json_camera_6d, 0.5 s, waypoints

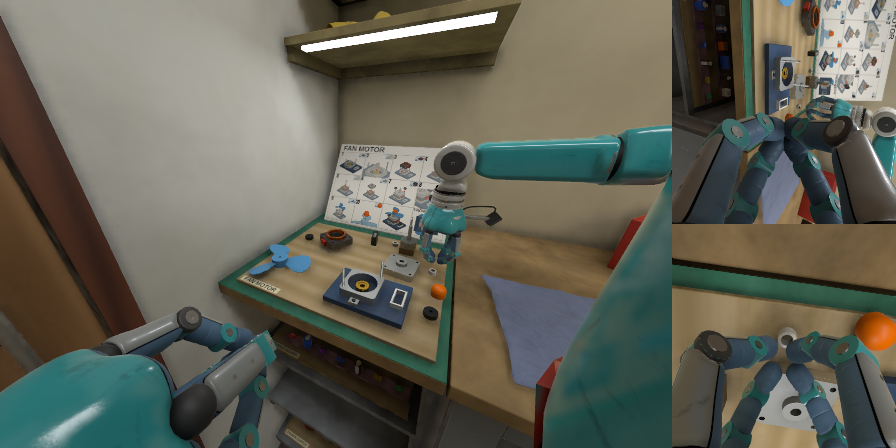R 227 76 507, 2 91 41, -90 19 -39, 14, tips 0 -15 121, 11 0 120, 0 12 120, -11 0 120. L -65 94 160, 22 7 97, -54 -82 18, 3, tips 0 8 122, 7 0 122, 0 -8 123, -7 0 122. Base. Head -44 24. Camera 1229, 0 -91 -41
{"right": {"position": [0.227, 0.076, 0.507], "rotation": [0.433, 0.366, -0.824, -0.901, 0.193, -0.388], "gripper": 0.014, "thumb": [0.000, -0.015, 0.121], "index": [0.011, 0.000, 0.120], "middle": [0.000, 0.012, 0.120], "ring": [-0.011, 0.000, 0.120]}, "left": {"position": [-0.065, 0.094, 0.160], "rotation": [-0.809, 0.570, 0.145, -0.544, -0.819, 0.185], "gripper": 0.003, "thumb": [0.000, 0.008, 0.122], "index": [0.007, 0.000, 0.122], "middle": [0.000, -0.008, 0.123], "ring": [-0.007, 0.000, 0.122]}, "base": [0.000, 0.000, 0.000], "head": [-0.764, 0.422]}

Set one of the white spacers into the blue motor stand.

{"right": {"position": [0.225, 0.103, 0.516], "rotation": [0.425, 0.373, -0.825, -0.905, 0.192, -0.379], "gripper": 0.028, "thumb": [0.000, -0.021, 0.123], "index": [0.021, 0.000, 0.124], "middle": [0.000, 0.021, 0.124], "ring": [-0.021, 0.000, 0.124]}, "left": {"position": [-0.065, 0.094, 0.160], "rotation": [-0.809, 0.570, 0.145, -0.544, -0.819, 0.185], "gripper": 0.000, "thumb": [0.000, 0.006, 0.121], "index": [0.004, 0.000, 0.120], "middle": [0.000, -0.003, 0.120], "ring": [-0.004, 0.000, 0.120]}, "base": [0.000, 0.000, 0.000], "head": [-0.763, 0.421]}
